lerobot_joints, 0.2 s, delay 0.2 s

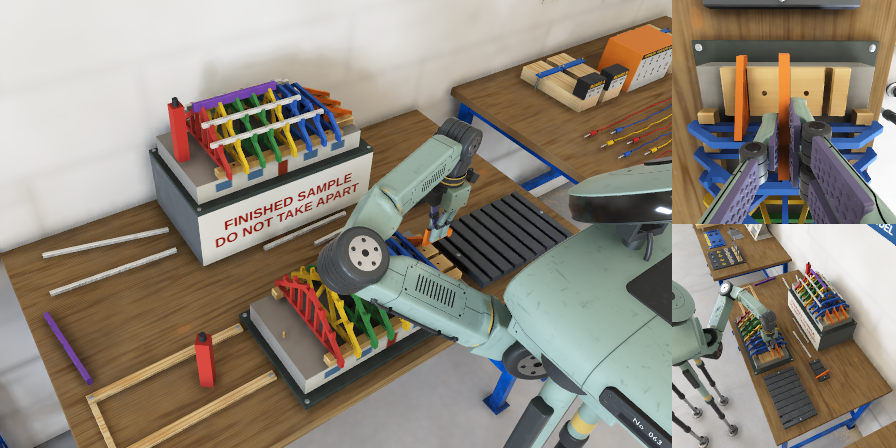R joints -56 112 67 125 59 94 15, 557 -87 166, 0 -1 -100, -100 1 0, 7. Torso joints 616. Base. Camera -60 701 1062, 57 -46 -68, -58 -81 7
{"j1.pos": -55.6, "j2.pos": 112.1, "j3.pos": 66.6, "j4.pos": 125.2, "j5.pos": 58.6, "j6.pos": 94.5, "j7.pos": 14.8, "grip.pos": 6, "t1.pos": 615.7, "forward.pos": 0.0, "left.pos": 0.0, "turn_left.pos": 0.0}

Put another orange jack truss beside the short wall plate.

{"j1.pos": -55.7, "j2.pos": 109.4, "j3.pos": 71.9, "j4.pos": 129.2, "j5.pos": 63.7, "j6.pos": 90.6, "j7.pos": 13.5, "grip.pos": 0, "t1.pos": 615.8, "forward.pos": 0.1, "left.pos": 0.0, "turn_left.pos": 0.0}
